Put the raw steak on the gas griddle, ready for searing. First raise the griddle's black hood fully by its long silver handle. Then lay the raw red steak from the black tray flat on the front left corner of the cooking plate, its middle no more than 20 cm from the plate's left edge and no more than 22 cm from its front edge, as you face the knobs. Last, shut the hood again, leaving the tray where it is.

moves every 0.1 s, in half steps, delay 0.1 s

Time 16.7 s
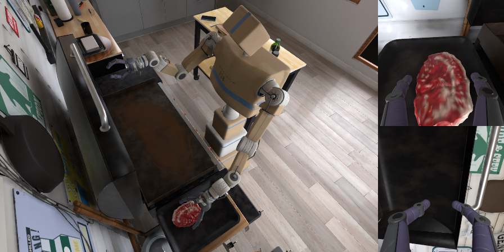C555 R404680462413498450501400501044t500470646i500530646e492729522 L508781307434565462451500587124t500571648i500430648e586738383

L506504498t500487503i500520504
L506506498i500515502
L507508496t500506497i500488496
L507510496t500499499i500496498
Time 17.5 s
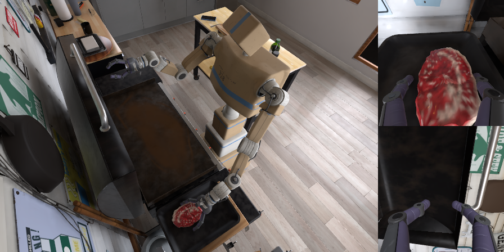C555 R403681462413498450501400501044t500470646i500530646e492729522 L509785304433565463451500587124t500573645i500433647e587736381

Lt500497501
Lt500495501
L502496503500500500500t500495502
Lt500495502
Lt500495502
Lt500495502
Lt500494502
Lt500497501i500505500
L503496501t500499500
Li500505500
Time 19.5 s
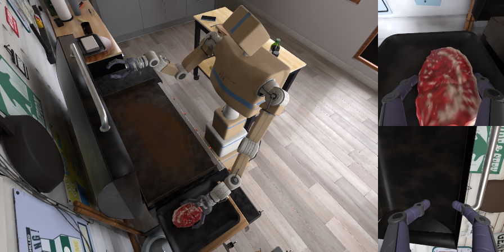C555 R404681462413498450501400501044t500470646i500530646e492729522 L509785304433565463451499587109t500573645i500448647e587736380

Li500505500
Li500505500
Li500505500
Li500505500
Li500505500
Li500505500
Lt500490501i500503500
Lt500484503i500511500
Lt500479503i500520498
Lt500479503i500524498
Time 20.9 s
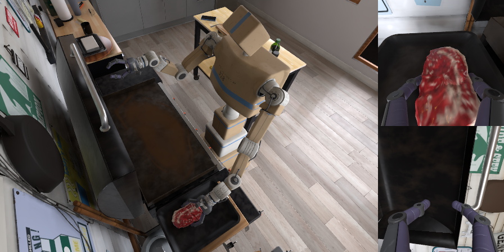C555 R404681462413498450501400501044t500470646i500530646e492729522 L509785304433565463451499587084t500561646i500461647e587736380

Lt500480500i500523495
Lt500480500i500524495
Lt500481500i500524495
L504494502t500481500i500524495
L508486502t500481500i500524495
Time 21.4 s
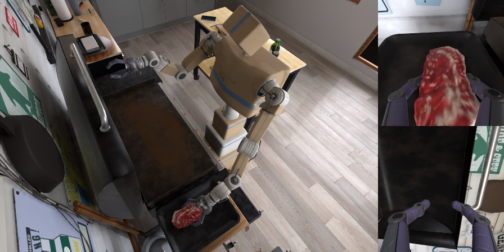C555 R403681462413498450501400501044t500470646i500530646e492729522 L509785304433565463451499587076t500556646i500463646e587736380

L508478502t500481500i500524495
L506472501
L502468503i500524495
L498464508
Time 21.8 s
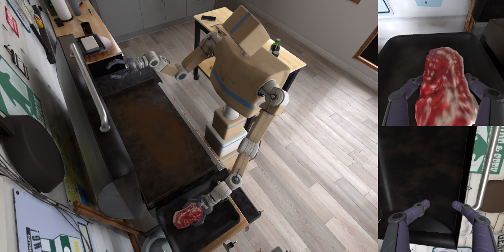C555 R404680461413498450502400501044t500470646i500530646e492729522 L510783304434565463450500587073t500554646i500464646e587737381

L493460519
L489458531498498501500t500483500i500524495
L484456546
L481450560500496500500
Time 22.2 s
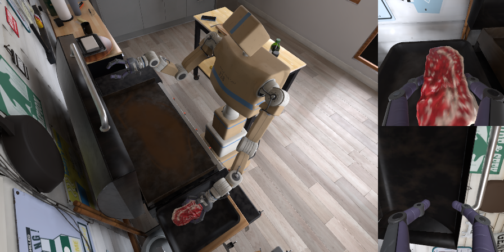C555 R404680461413498450502400501044t500470646i500530646e492729522 L509776307434565462450500587072t500553646i500464646e586739385

L481448577
L480448591
L482452602
L487460606
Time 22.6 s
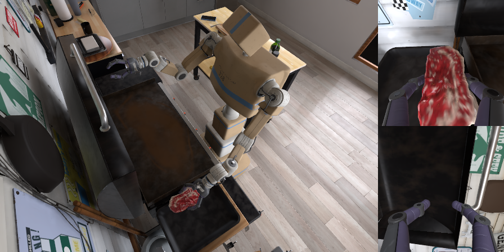C555 R404681462413498450502400501044t500470646i500530646e492729522 L504767322435565461448500586072t500553646i500464647e584745396

L491468608
L497474609500502500500i500524494
L502482610500506500500
L507492610501510502500
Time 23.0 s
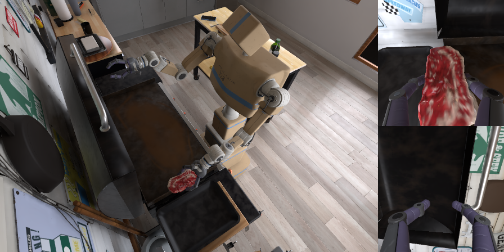C555 R403681462413498450501400501044t500470646i500530646e492729522 L502761344435565461449500586072t500552646i500465647e588751407

L512504607501512502500t500483500
L518518605500514500500e557522518
L522530597500514500500e563518512
L524536582500514500500e557514518
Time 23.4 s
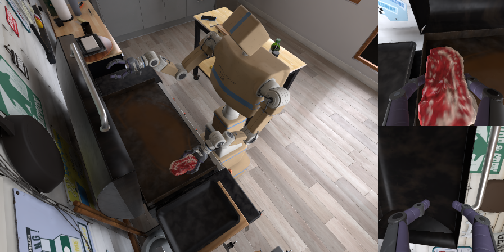C555 R403681462413498450501400501044t500470646i500530646e492729522 L504762367431564466455500589071t500552646i500465647e599756413

L523538566500512500500
L521536551500510500500
L518532539500508500500
L515524526500506500500
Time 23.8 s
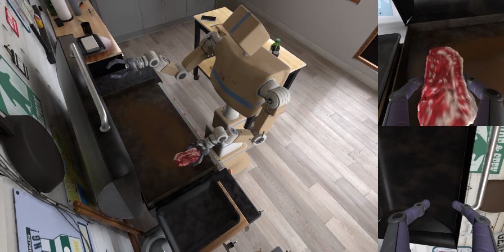C555 R403681462413498450501400501044t500470646i500530646e492729522 L509770381429564472463500593071t500552646i500465647e611758415

L511514517
hold
hold
hold
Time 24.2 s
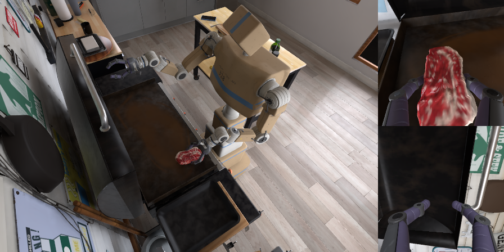C555 R403681462413498450501400501044t500470646i500530646e492729522 L511774385428564473465500594071t500552646i500465647e615759416

hold
hold
L503496501
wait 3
L501506502
L503518501
L504522502
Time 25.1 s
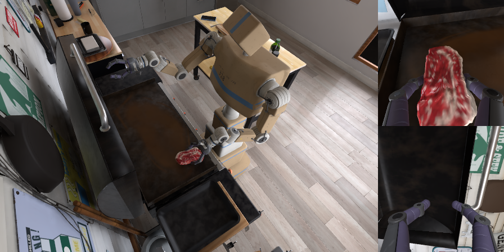C555 R403681462413498450501400501044t500470646i500530646e492729522 L510775385428564473465500594071t500552646i500465647e615759416

L503520501i500523495
L501514502t500492501i500511500
L503510501t500505502i500486503
L504504502t500516500i500470500
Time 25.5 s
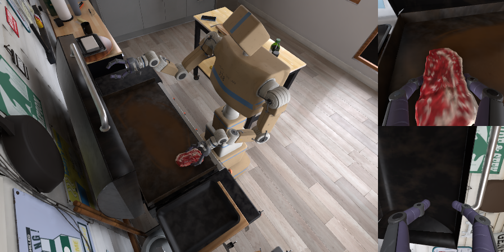C555 R403681462413498450501400501044t500470646i500530646e492729522 L510780385428564473465500594073t500553646i500463647e617759417

Lt500513499i500472497
Lt500510498i500480496
Lt500504499i500493498
Lt500501500
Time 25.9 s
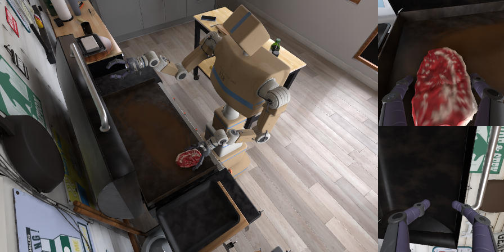C555 R403681462413498450501400501044t500470646i500530646e492729522 L511781385428564473465500594121t500569646i500432647e617759417

Li500501501
R503492501 L501494502
R503482501e501486497 L501484502t500499500i500501500e496488498
R503470501e501472497 L501470502i500501500e496472498
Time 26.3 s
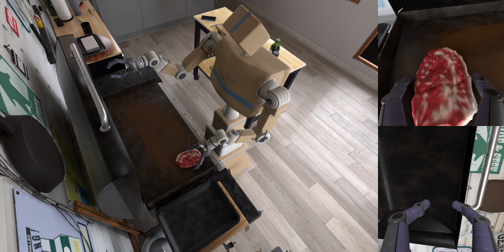C555 R403680462413498450501400501044t500470646i500530646e492729522 L511780385428564473465500594123t500570646i500430647e617759417

R504458502e501460497 L503458501e496460498
R504448502e500452496 L503448501e494458499
R503444501e498450494 L503446501e493458500
R503450501e498452497 L500450500e493458500
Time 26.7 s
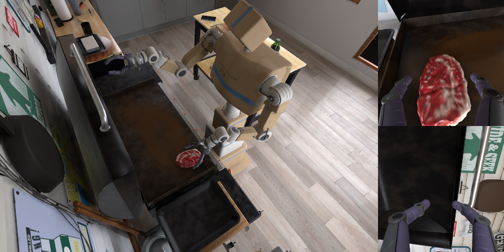C555 R403672462413498450502400501044t500470646i500530646e492721521 L511773385428564473465500594121t500569646i500431647e617752417

R503456501e499456498 L503456501e496458500
R503454501e501456497 L503456501e496458500
R504454502e501456497 L503456501e496458500
R504454502e499456498 L501456502e494456499
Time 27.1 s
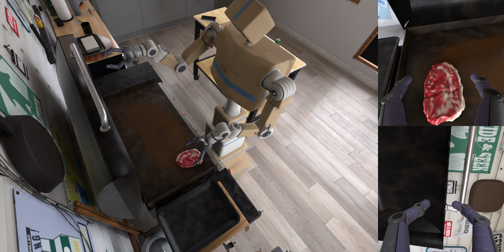C555 R403663462413498450501400501044t500470646i500530646e492712521 L511763385428564473465500594121t500569646i500431647e617743417

R503456501e500456500 L501456502e496456498
R503454501e499456498 L503454501e496456498
R503454501e501454497 L503452501e496456500
R504452502e501454497 L503454501e496456500
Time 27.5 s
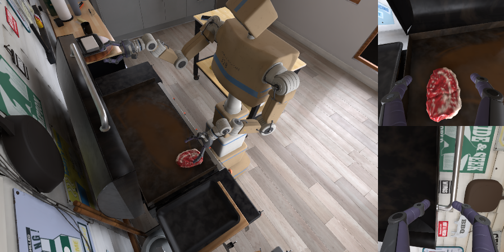C555 R403654462413498450501400501044t500470646i500530646e492703521 L510754385428564473465500594121t500569646i500431647e616734417

R504454502e501456497 L501456502e496456500
R503458501e502458499 L501458502e497456499
R503466501e504462502 L501466502e499456498
R503480501e503476501 L503480501e500470500
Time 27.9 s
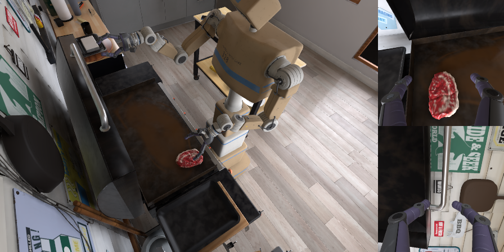C555 R403645462413498450502400501044t500470646i500530646e492694521 L510745385428564473465500594121t500569646i500431647e616725417

Le497490499
hold
hold
hold
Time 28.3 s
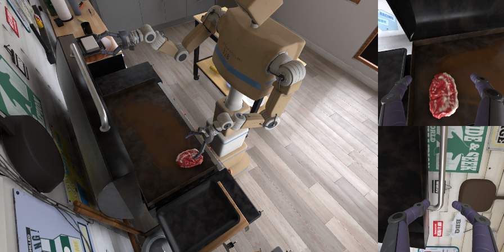C555 R403643462413498450501400501044t500470646i500530646e493691521 L510743385428564473465500594121t500569646i500431647e617721417

hold
R496494498t500502500i500497500 L513494487498498501500
R487496491t500510498i500486497 L523494469496496500500
R477496484t500503499i500495499 L530494447492494498500
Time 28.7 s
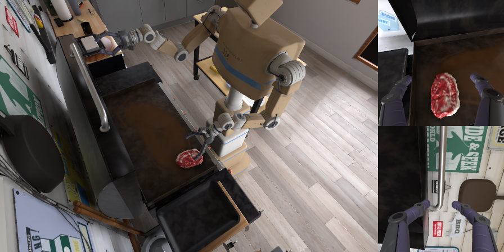C555 R402642461413498450502400501041t500471646i500529646e492691521 L512743383428564472465501594121t500569646i500431647e618721417

R468496480t500511497i500485496 L533496429489492498500
R459494474t500498501i500504501 L537496417489490498500e515496469
R453494471i500505502 L542494411487488499500
R452494469 L543492412487488499500
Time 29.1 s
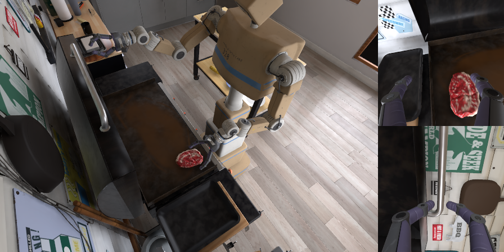C555 R394642456413498450501400501027t500477645i500520645e490685518 L519742367431563463459508591121t500569646i500431647e621721413

R450494470 L546492413486490497500
R451494472 L548490412488490496500
R456496476 L547490415489490498500e515490464
R463496479 L547488415489490498500e516488461
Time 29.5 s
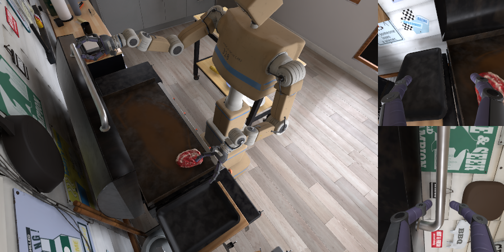C555 R383642449413498450502400501034t500474646i500525646e486674514 L528741348436560453453517586121t500569646i500431647e625719407

R469494482t500505500i500494500 L548488416489490498500e513488465
R478494488t500511500i500488500 L545486426489490498500e509488470
R486496493t500511500i500488500 L541486435491492497500
R496498500t500502500i500497499 L532488451493494497500
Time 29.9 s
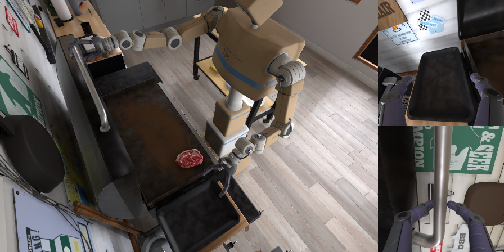C555 R376642445413498450502400501020t500482646i500518647e483661510 L537739330440558444447525581121t500569646i500431647e629717400

Rt500509497i500487495 L522490464494494499500
Rt500503499i500495498 L515492479
Rt500510497i500486495 L511492488
Rt500500502i500503503 L507494496
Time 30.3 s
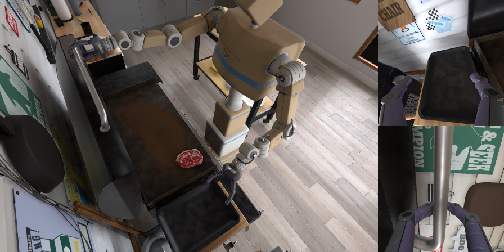C555 R375642445413498450502400501003t500489644i500508644e483657509 L542738323443556441445527579121t500569646i500431647e630715397

Rt500502500i500497500
R506496506t500503498i500496498
Rt500498501i500504502
hold
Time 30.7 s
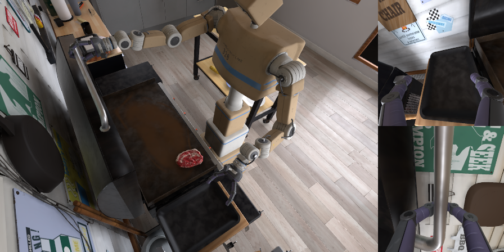C555 R375642445413498450501400501000t500491644i500505644e483657509 L542738322443556441445527579121t500569646i500431647e630715397

Rt500497503
Rt500499501
L502496503
Rt500501499
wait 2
R518498512502500499500
